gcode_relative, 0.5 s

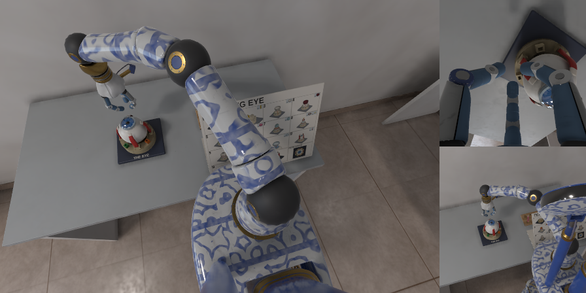R 555 354 145, 4 -5 -100, -100 2 -4, 24, tips 0 -20 146, 18 10 147, -17 10 147. Base. Head -15 64. Camera 0 135 762, 42 -11 -90, -26 -97 0

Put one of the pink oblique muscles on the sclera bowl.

G91 G1 X-26.3 Y-109.4 Z5.8 A1.2 B1.8 C-22.6 S24.8
